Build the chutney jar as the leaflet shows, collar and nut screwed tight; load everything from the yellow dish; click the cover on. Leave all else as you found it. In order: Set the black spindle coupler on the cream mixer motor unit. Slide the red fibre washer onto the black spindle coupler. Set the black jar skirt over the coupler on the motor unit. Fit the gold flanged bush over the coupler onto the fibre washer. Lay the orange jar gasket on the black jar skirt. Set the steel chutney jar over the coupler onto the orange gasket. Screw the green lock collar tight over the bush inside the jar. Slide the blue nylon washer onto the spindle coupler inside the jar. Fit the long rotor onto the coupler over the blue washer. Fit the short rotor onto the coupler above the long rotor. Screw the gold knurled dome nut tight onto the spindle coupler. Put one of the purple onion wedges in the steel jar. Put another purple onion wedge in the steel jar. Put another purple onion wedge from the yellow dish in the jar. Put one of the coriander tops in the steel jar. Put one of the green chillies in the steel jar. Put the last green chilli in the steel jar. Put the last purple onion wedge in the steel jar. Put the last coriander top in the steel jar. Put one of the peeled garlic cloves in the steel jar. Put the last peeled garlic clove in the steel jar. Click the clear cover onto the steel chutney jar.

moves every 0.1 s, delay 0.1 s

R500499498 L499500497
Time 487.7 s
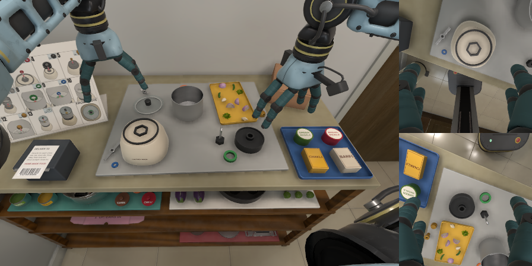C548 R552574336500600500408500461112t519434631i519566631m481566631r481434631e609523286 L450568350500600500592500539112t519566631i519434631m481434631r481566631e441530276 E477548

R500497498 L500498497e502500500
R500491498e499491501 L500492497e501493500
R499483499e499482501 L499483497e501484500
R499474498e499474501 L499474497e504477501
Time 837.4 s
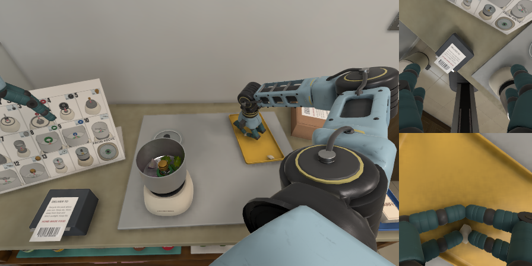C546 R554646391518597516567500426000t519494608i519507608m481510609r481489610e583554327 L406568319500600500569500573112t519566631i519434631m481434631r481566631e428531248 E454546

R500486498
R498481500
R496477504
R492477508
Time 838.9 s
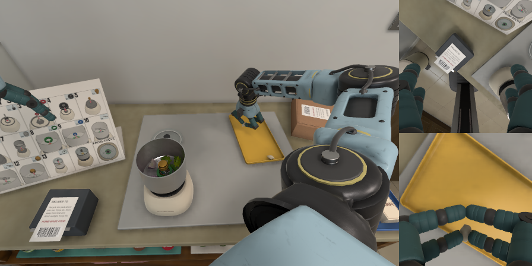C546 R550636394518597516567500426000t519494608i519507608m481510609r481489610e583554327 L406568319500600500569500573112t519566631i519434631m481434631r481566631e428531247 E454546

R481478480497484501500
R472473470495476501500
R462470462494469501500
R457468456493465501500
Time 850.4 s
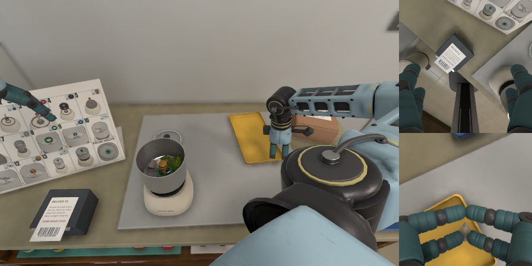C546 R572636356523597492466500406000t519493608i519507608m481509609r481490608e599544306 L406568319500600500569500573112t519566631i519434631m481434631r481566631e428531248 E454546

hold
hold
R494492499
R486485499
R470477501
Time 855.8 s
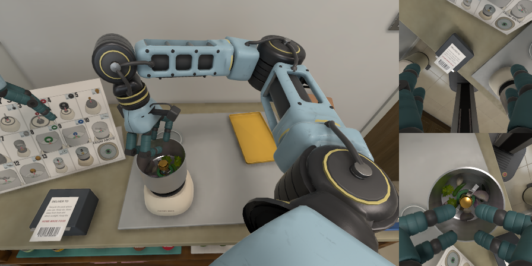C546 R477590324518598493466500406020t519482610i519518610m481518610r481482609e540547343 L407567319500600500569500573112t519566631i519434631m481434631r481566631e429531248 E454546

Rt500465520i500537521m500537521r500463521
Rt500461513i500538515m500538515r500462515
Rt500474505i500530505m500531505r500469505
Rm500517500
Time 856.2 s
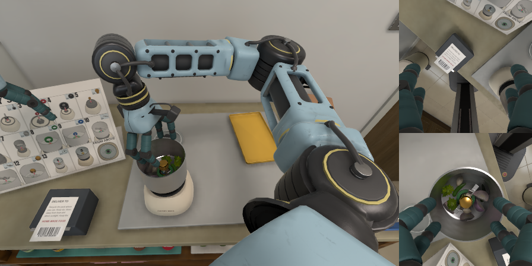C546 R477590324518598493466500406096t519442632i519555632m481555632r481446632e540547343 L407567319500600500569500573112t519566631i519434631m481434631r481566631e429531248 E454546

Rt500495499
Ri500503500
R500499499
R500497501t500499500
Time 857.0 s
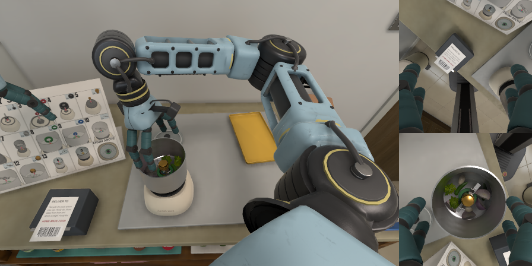C546 R476588326518598493466500406095t519445631i519557632m481557631r481444631e541546343 L407568319500600500569500573112t519566631i519434631m481434631r481566631e429531248 E454546

R497497525502501503500t500512500i500489500m500489500r500512500
R496499531502501503500t500512500i500489500m500488500r500512500
R495501536502501504500t500512500i500490500m500489500r500512500
R495502540502500504500t500512500i500490500m500489500r500512500
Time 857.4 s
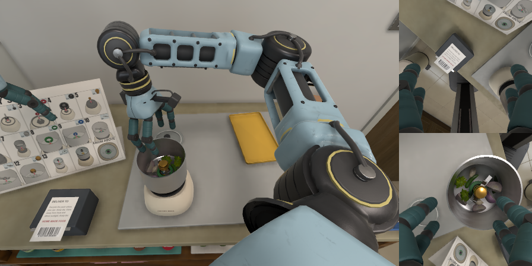C546 R475588336515599494465500406069t519460631i519545632m481544631r481458631e542545343 L407568319500600500569500573112t519566631i519434631m481434631r481566631e429531248 E454546

R495503541502500504500t500512500i500489500m500489500r500512500
R495503542503501504500t500512500i500489500m500488500r500512500
R495504542503501504500t500512500i500489500m500488500r500512500
R495508541503501504500t500512500i500488500m500488500r500512500
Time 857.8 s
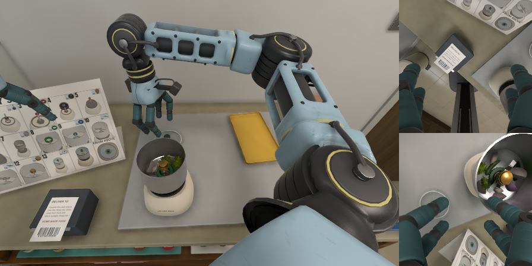C546 R473589349511599495464499407042t519475631i519533632m481531631r481471631e543545343 L407568319500600500569500573112t519566631i519434631m481434631r481566631e429531248 E454546

R495512540503500504500t500505500i500487500m500488500r500512500
R495520535502500504500t500505500i500487500m500489500r500505500
R496527531502500504500i500493500m500494500r500505500
R497533527t500501499i500498499m500498499r500502499
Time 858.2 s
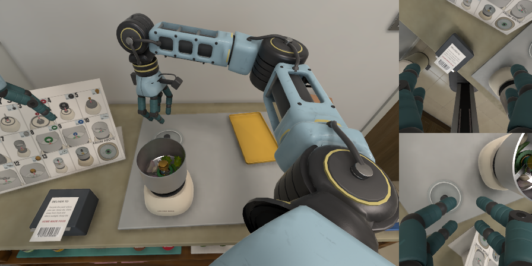C546 R471595361506600497464499407020t519483631i519519632m481518631r481481631e542547343 L407568319500600500569500573112t519566631i519434631m481434631r481566631e429530247 E454546

R497536524502501503500t500505499i500493498m500493498r500509498
R497537522t500501500i500497500m500498500r500502500
R497538521502500503500i500498500
R497538520502500503500
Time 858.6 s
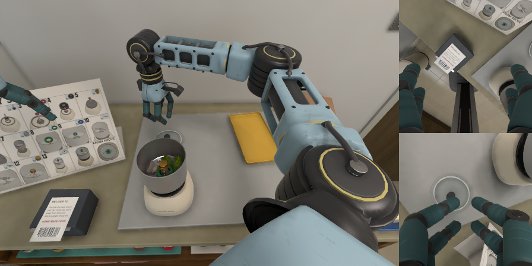C546 R470606369504600498463499407015t519485631i519516631m481516631r481485631e540551343 L406568319500600500569500573112t519566631i519434631m481434631r481566631e429530247 E454546

R498537520
R498534519502500502500
R498532517502500502500
R498529513
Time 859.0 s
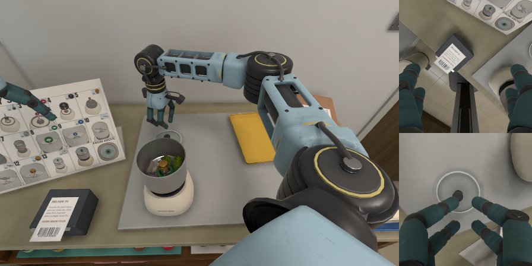C546 R469617376502600499463500407015t519484631i519516631m481516631r481484631e538556343 L407568319500600500569500573112t519566631i519434631m481434631r481566631e429530247 E454546

R499525510
R499521507501500501500
R499517504
R500513502
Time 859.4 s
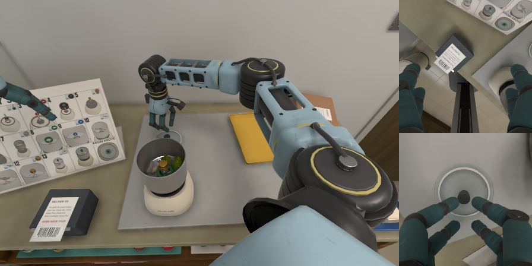C546 R469625379501600500463500407015t519484631i519516631m481516631r481484631e536558343 L407568319500600500569500573112t519566631i519434631m481434631r481566631e429530247 E454546

R500509500
R500505499
hold
hold
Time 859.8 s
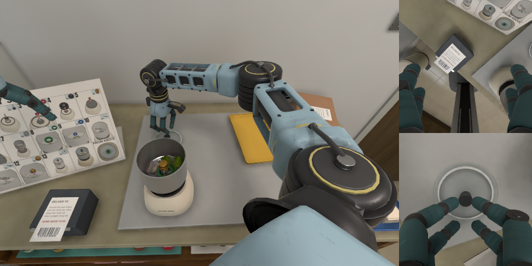C546 R469628379500600500463500407015t519484631i519516631m481516631r481484631e535559343 L407568319500600500569500573112t519566631i519434631m481434631r481566631e429530247 E454546

hold
hold
R501508498
R501517498
R501526497
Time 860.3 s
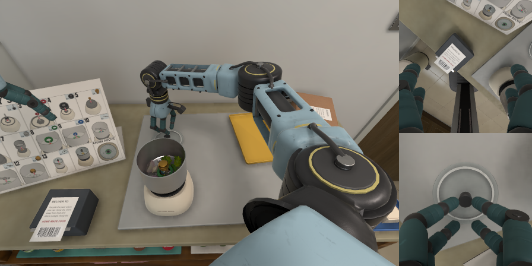C546 R469630379501600500463500407015t519484631i519516631m481516631r481484631e535560343 L407568319500600500569500573112t519566631i519434631m481434631r481566631e429530247 E454546

R501530497
R501527497
R501521498
R501512498
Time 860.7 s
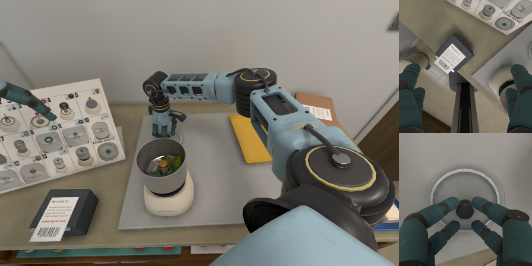C546 R469638379501600500463500407015t519484631i519516631m481516631r481484631e534564342 L407568319500600500569500573112t519566631i519434631m481434631r481566631e429530247 E454546

hold
hold
hold
Rt500505500i500495500m500495500r500505500
hold
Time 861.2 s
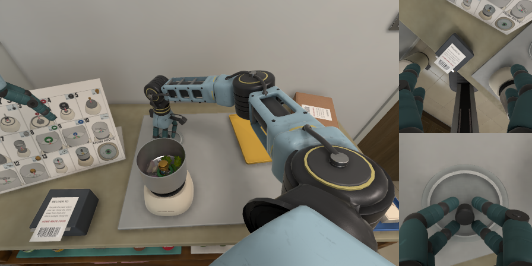C546 R469640379500600500463500407015t519484631i519516631m481516631r481484631e533564342 L407568319500600500569500573112t519566631i519434631m481434631r481566631e429530247 E454546

Rt500505500i500495500m500495500r500505500
Rt500505500i500495500m500494500r500505500
Rt500505500i500495500m500495500r500505500
Rt500505500i500495500m500494500r500505500
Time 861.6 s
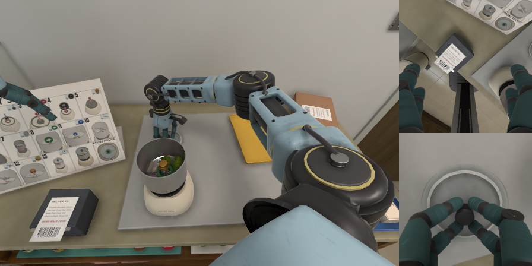C546 R469640379500600500463500407002t519491631i519509631m481509631r481490631e533564342 L407568319500600500569500573112t519566631i519434631m481434631r481566631e429530247 E454546

Rt500501499i500498499m500498499r500502499
Rt500504498i500494497m500493497r500507497
Rt500506497i500491495m500490495r500509495
R500496498i500491496r500509496
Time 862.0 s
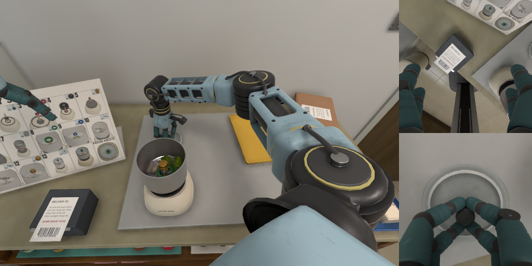C546 R469640379500600500463500407000t519494631i519507631m481507631r481493631e533564342 L407568319500600500569500573112t519566631i519434631m481434631r481566631e429530247 E454546

R500492498
R500485499
R500480499
R500478499
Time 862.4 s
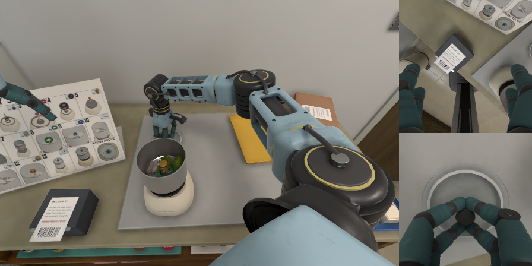C546 R469638379500600500463500407000t519494630i519506630m481506631r481494630e534563342 L407568319500600500569500573112t519566631i519434631m481434631r481566631e429530247 E454546

R501481498
R501487498t500506497i500490495m500490495r500510495
Rt500507497i500489495m500489495r500511495
R500496498m500488494r500512494
